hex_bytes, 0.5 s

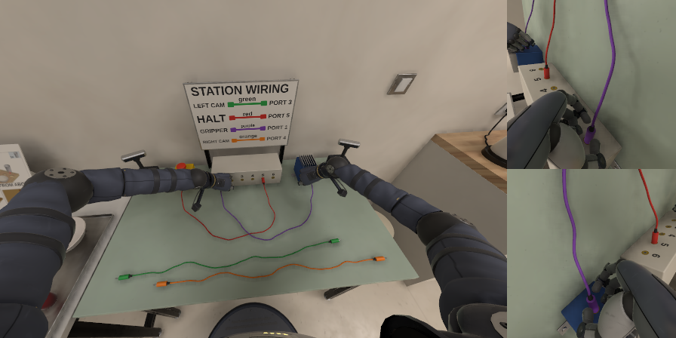R 272 622 550, 27 68 68, -88 47 -11, 14, tips 18 26 107, 18 67 107, 6 43 70, -10 41 61, -21 40 56. L -153 622 507, -26 71 65, -95 -31 -4, 14, tips 18 -26 107, 17 -68 108, 7 -43 70, -10 -41 62, -21 -40 56. Base. Camera 661, 0 71 70, 100 0 0

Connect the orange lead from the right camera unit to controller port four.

7F57D2792800800800DA08008008008008008008007FD8118018028147FA80180E7EC822793800800800D907F57FD7F38008008008007F980E8017FD81D7FE801810800800800
